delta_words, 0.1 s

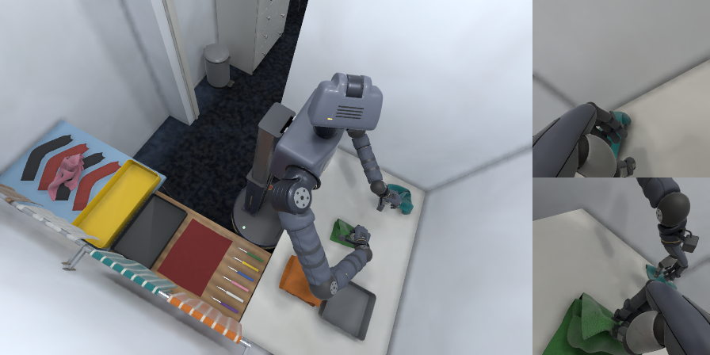R 591 1192 193, 6 99 9, 50 -11 86, 0, tips 17 38 124, 22 52 126, 4 48 125, -13 47 122, -27 49 109. L 828 1198 351, 25 97 -6, -94 26 21, 28, tips 15 -25 125, 21 -69 125, 4 -68 125, -12 -68 122, -27 -71 109. Base. Camera 2085, 11 92 38, 99 -12 0

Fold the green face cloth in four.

R right 7 up 9 away 14 tipnear 1 ccw 1 tipleft 1t504543473i496472485m502488493r500500500l500500500 L right 0 close 1t500501500i500500500m500500500r499500500l499500500 B500500500
